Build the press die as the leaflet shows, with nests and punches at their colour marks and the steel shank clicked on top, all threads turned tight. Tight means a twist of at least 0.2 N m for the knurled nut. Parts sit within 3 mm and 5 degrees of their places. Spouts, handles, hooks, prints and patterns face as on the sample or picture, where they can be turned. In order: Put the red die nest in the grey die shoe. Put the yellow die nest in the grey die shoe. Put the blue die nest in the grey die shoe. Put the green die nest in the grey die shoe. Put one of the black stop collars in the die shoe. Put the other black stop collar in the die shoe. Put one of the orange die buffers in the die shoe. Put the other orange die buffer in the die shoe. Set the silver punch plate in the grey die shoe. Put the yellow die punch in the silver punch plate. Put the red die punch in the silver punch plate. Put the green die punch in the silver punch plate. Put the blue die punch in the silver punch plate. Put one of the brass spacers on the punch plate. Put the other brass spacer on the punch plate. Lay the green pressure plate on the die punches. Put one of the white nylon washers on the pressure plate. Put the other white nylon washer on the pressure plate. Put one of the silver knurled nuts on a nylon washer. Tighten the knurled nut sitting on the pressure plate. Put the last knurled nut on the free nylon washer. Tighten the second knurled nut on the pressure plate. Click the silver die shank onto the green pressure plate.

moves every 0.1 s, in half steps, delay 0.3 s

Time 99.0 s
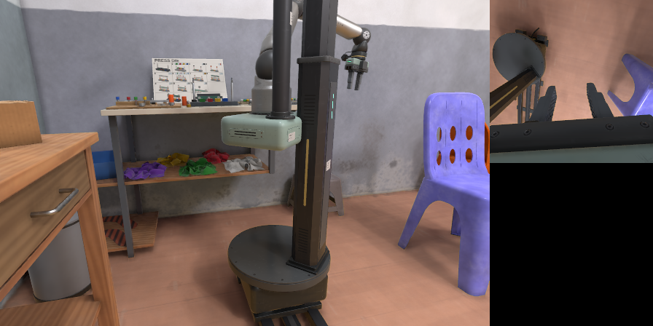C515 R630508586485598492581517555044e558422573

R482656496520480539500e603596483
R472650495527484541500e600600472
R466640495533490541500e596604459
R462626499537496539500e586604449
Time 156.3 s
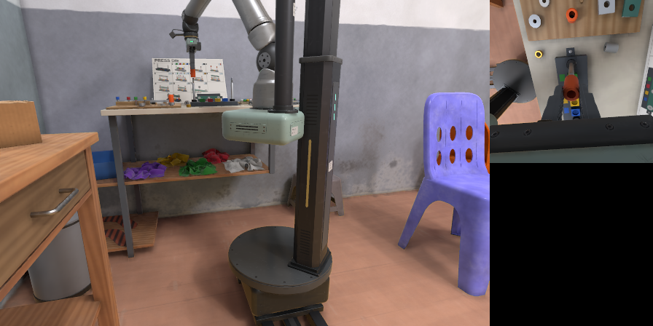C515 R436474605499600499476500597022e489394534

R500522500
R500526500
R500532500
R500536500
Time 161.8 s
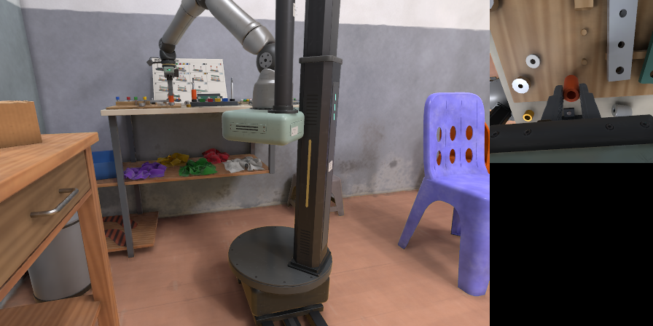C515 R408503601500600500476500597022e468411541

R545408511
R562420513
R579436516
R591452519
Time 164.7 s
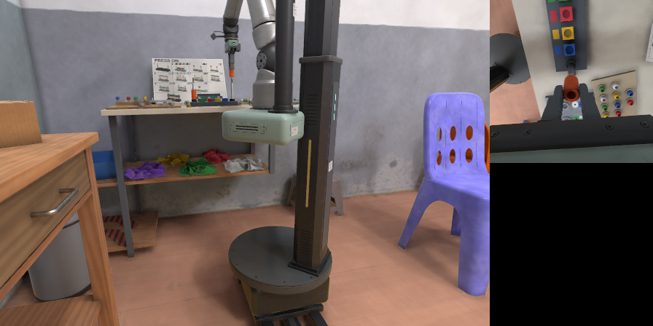C515 R484476616499600500476500597022e506388533

R500532500
R500536500
R500540500
R500548500
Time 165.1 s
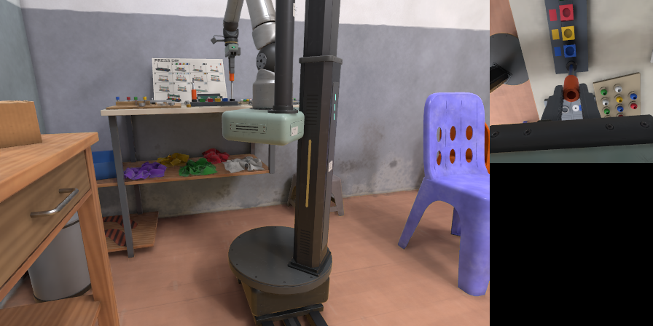C515 R484481616499600500476500597022e505389535

R500556500
R500558500
R500550500
R499538499
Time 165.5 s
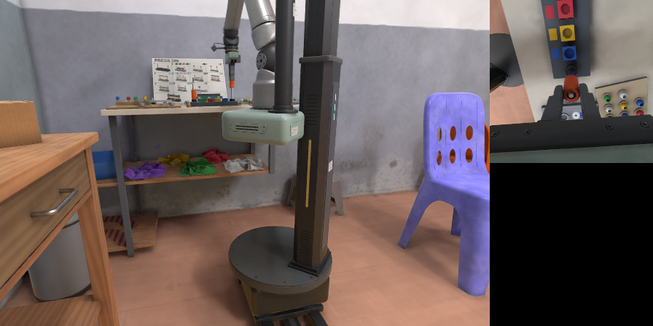C515 R484491616499600500476500597022e502392539

R500522500
R500510500
R500504500
hold
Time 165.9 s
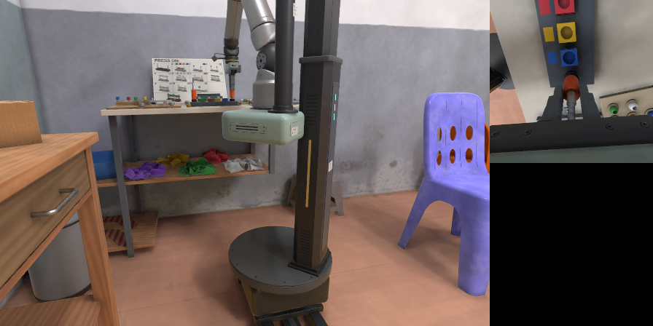C515 R484501616499600500476500597022e500394542

hold
R500500500500500500513
hold
hold
hold
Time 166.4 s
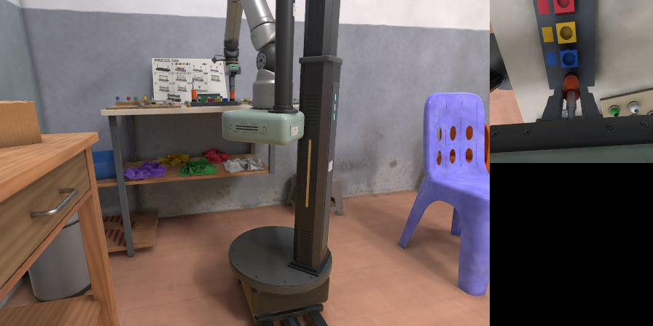C515 R484502616499600500476500597022e500394542

R500496500
R500486500
R497474500500500500509
R493462499
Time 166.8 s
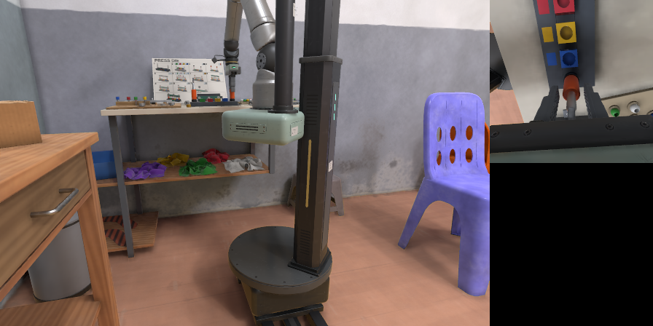C515 R484502616499600500476500597035e500394542

R482452496
R465444493499500501500
R443446492
R424450492499498504500
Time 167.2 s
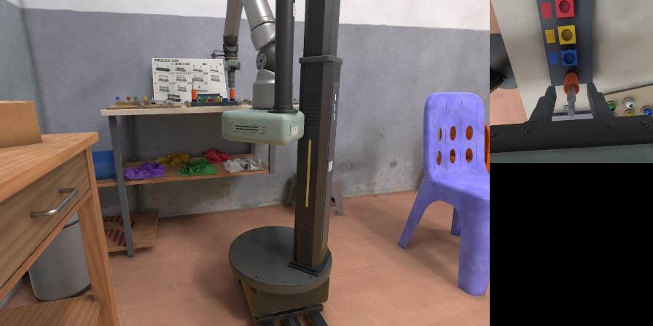C515 R482494616499600500476500597044e501392538

R409458493e486504497
R404470493499500504500
R400482494499500504500
R397490494499498504500
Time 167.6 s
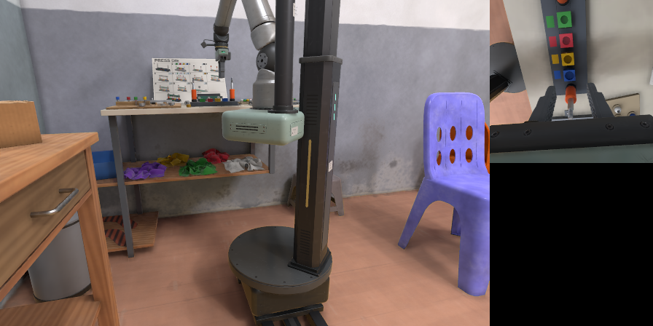C515 R466482614497600499476500597044e499391536

R398496496
R398500496499500504500
R395502496500500506500
R398502496500498506500
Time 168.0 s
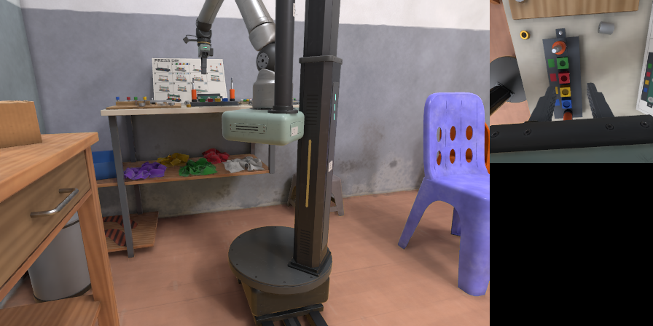C515 R443479613495600498475500597044e490396539

R398500496
R397500497499500504500
R395502496499500504500
R398502496499498504500
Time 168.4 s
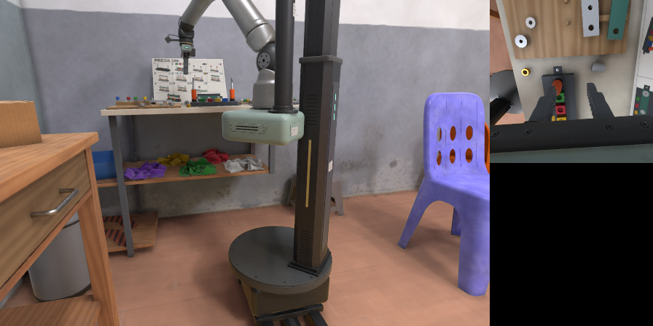C515 R420480612492600498474500597044e479404543

R398504496500498506500
R398508498
R407516498499500504500
R425528499499498504500
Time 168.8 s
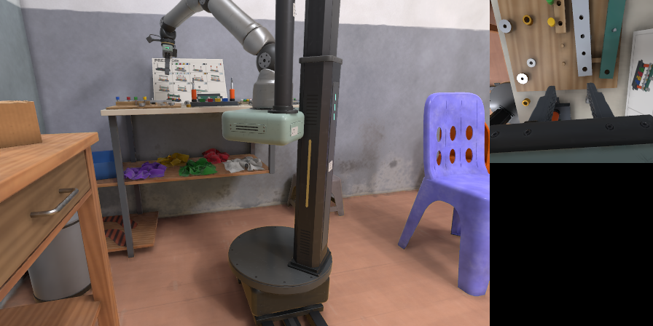C515 R397480611489599496473500596044e467418548

R438532501
R448552502501500504500
R463578506500500506500
R483578506
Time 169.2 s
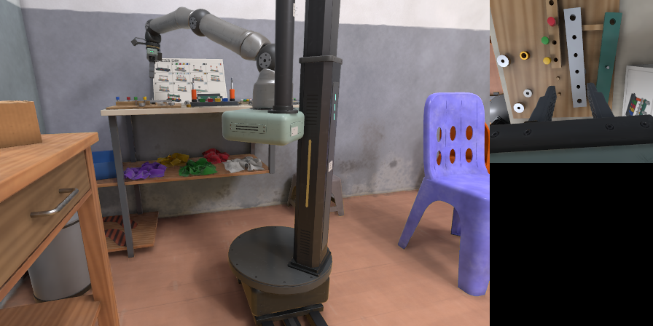C515 R379485611487599496473500596044e455440555

R499572507500500503500
R507550504500498503500
R507532501
R504518501
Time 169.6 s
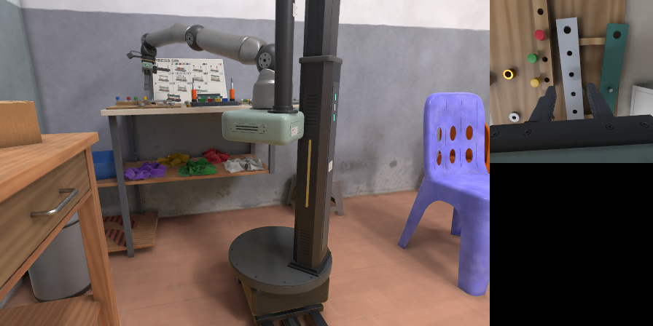C515 R374502612484599496473500596044e453446556

hold
hold
R500500500
R500506500499502501500
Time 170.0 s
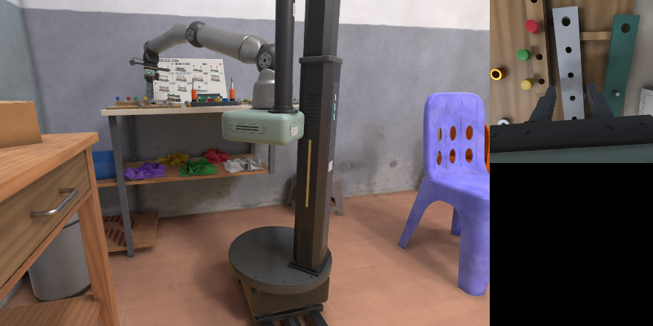C515 R376507612483599495472500596044e454444556

R500516500
R500526500
R500532500
R500528500
R500520500
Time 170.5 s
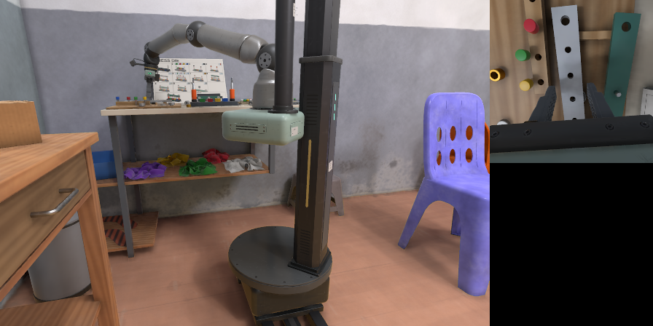C515 R376509612483598495473500596044e454444556

R500510500
hold
R500500500500500500460
R500500500500500500460
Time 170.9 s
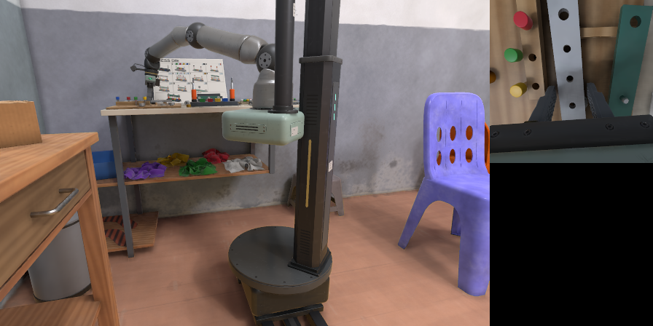C515 R376515612483598495473500596044e453445556

R500500500500500500465
hold
hold
hold
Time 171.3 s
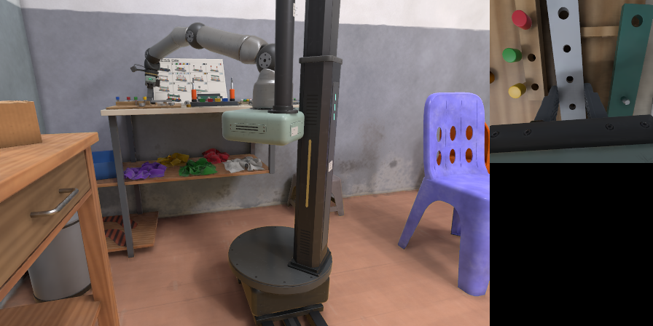C515 R375515612483598495473500596034e453445556

R500490500
R500476500
R504452501
R510432501
R528416500
R547414498
R569422498500502500500
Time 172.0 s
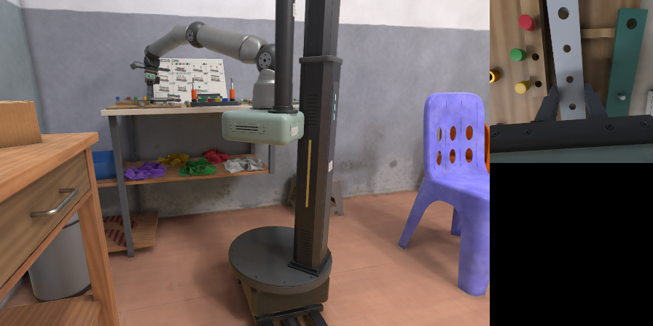C515 R376507612483598495473500596034e455442555

R585438499
R596452499
R602466499499502499500
R605474499
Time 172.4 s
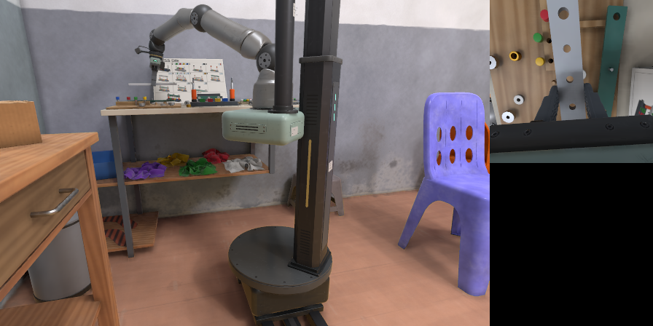C515 R388490612482598495474500596034e465421550

R607478499
R606480497
R606482497500502500500
R606482500
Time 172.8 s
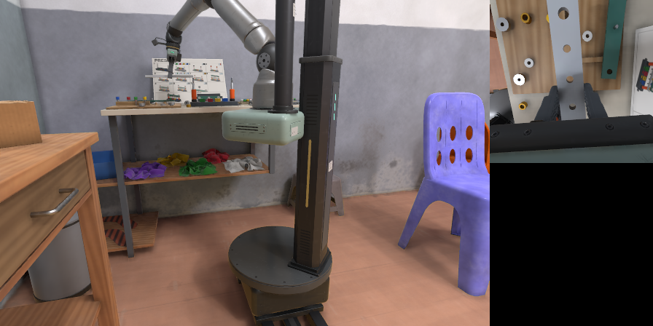C515 R411483611482598495474500597034e479405545

R605482499
R605486499499502499500
R603492497
R589504498
